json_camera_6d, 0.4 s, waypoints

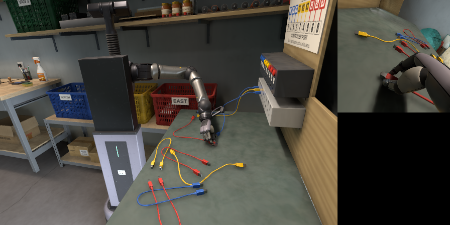R 213 144 925, 39 92 0, -54 23 -81, 2, tips 14 29 104, 13 50 105, 6 38 53, -8 36 47. Base. Camera 521, -7 -92 -39
{"arm": {"position": [0.213, 0.144, 0.925], "rotation": [0.748, -0.318, -0.583, -0.537, 0.225, -0.813], "gripper": 0.002, "thumb": [0.014, 0.029, 0.104], "index": [0.013, 0.050, 0.105], "middle": [0.006, 0.038, 0.053], "ring": [-0.008, 0.036, 0.047]}, "base": [0.000, 0.000, 0.000]}

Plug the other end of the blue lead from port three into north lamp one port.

{"arm": {"position": [0.213, 0.145, 0.925], "rotation": [0.748, -0.318, -0.583, -0.538, 0.225, -0.813], "gripper": 0.000, "thumb": [0.015, 0.039, 0.101], "index": [0.015, 0.040, 0.102], "middle": [0.006, 0.037, 0.053], "ring": [-0.008, 0.036, 0.047]}, "base": [0.000, 0.000, 0.000]}
